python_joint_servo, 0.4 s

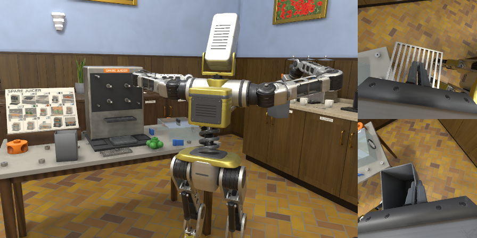R joints 121 65 -104 98 106 -67 -2, 520 -282 383, 47 32 -82, 57 -82 1, 3. L joints 109 72 -102 135 102 -56 -7, 352 143 282, 21 -53 -82, -93 -37 0, 5. Torso joints 403. Base. Camera -1225 -350 565, 90 39 -21, 40 -92 2
right.servo_j([2.118, 1.135, -1.821, 1.702, 1.847, -1.178, -0.040])
right.gripper.move(0.003)
left.servo_j([1.901, 1.253, -1.779, 2.353, 1.788, -0.970, -0.122])
left.gripper.move(0.005)
torso.move(0.403)
base.move(0.000, 0.000, 0.000)

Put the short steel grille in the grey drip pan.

right.servo_j([2.117, 1.138, -1.820, 1.701, 1.850, -1.177, -0.043])
right.gripper.move(0.000)
left.servo_j([1.901, 1.249, -1.779, 2.352, 1.788, -0.971, -0.119])
left.gripper.move(0.000)
base.move(-0.113, -0.012, 0.214)
